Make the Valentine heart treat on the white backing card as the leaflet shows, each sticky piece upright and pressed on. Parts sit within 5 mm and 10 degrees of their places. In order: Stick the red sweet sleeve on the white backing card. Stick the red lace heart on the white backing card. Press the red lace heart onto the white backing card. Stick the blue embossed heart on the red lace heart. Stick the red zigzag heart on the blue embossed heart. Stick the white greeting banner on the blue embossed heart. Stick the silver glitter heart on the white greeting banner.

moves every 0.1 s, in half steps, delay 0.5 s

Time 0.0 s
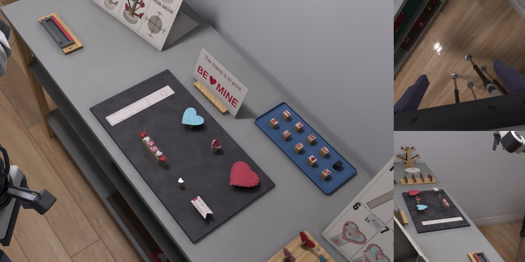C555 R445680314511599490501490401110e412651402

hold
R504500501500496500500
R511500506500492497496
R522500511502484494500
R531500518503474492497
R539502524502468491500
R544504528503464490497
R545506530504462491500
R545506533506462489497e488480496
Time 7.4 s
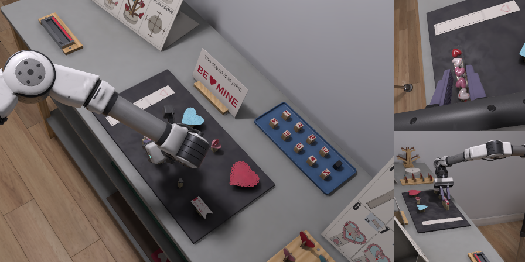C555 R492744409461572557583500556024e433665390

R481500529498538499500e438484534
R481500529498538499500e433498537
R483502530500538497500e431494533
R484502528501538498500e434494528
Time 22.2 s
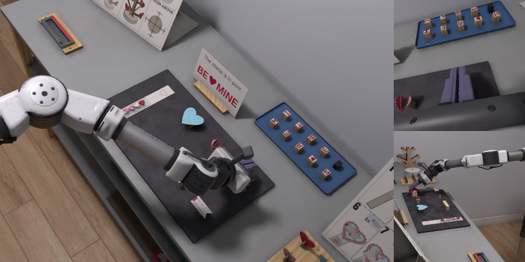C555 R559743394565557550561500421006e439681386

hold
R500500500500500500507
hold
hold
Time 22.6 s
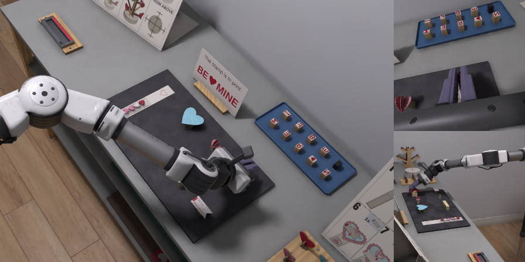C555 R559743394565557550561500421007e439681386

hold
R500498500
hold
R500496500
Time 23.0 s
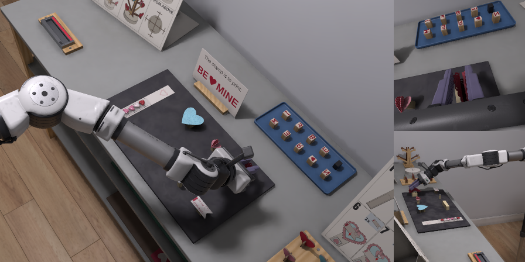C555 R559743394565557550561500421021e439681386

hold
R500498500
hold
hold
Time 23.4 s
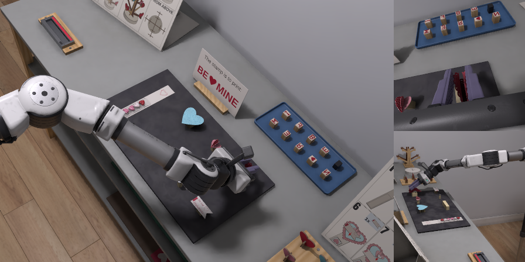C555 R559743394565557550561500421021e439681386

R500500500500500500493
hold
hold
R500500500500500500504
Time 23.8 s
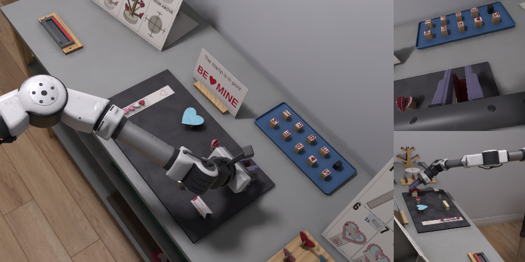C555 R559743394565557550561500421021e439680386

R500500500500500500505
hold
hold
R500504500
R500506500
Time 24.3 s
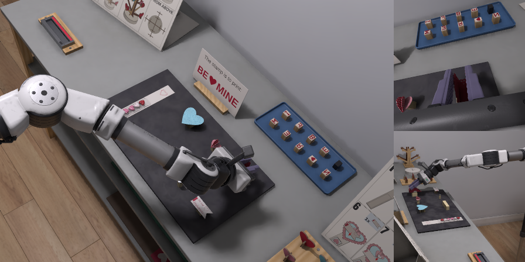C555 R559743394565557550561500421019e439680386

R500508500
hold
hold
R500500500500500500495
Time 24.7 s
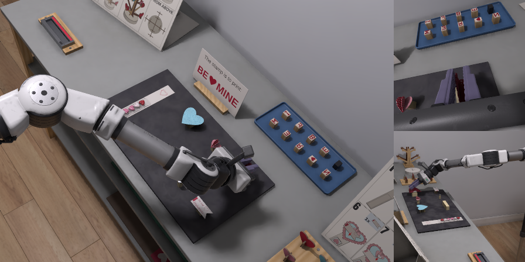C555 R559743394565557550561500421014e439680386

hold
R500500500500500500495
hold
hold
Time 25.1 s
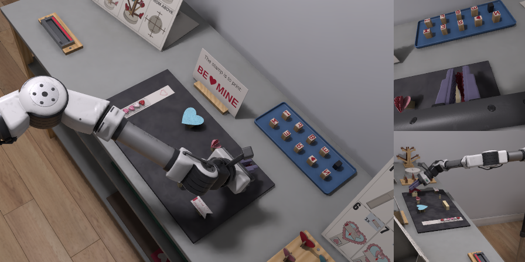C555 R559744394565557550561500421014e439681386

hold
hold
hold
hold
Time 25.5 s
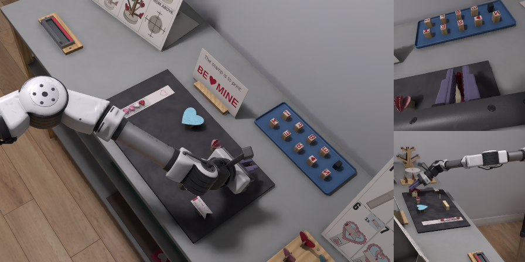C555 R559744394565557550561500421013e439681386

hold
hold
hold
hold
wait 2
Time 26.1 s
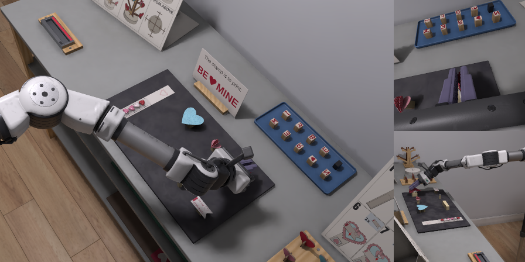C555 R559744394565557550561500421007e439681386

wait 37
R500498500
R500496500
R500494500
R500494500
hold
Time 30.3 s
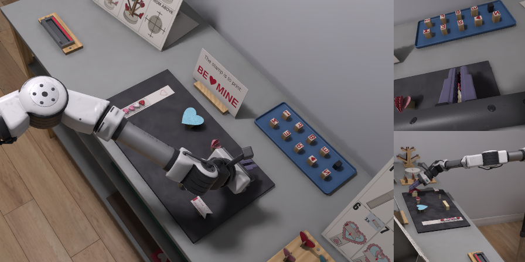C555 R559744394565557550561500421007e439681386

hold
hold
R500498500
R500496500
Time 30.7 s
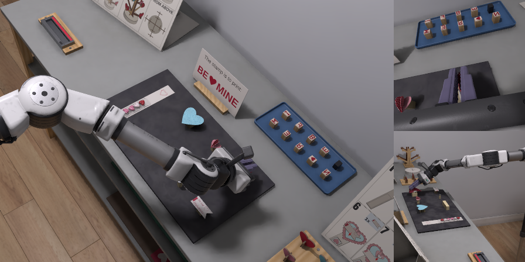C555 R559743394565557550561500421007e439681386

R500494500
R500494500
R500492500
R500492500
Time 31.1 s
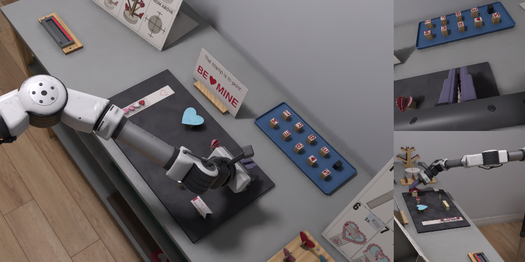C555 R559743394565557550561500421007e439680386

hold
hold
hold
R500486500
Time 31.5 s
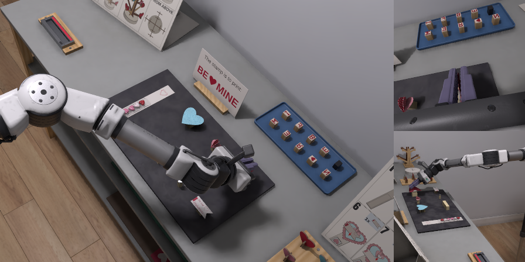C555 R559742394565557550561500421007e439680386

R496470502
R481462519
R464466538
R446480557e447472548
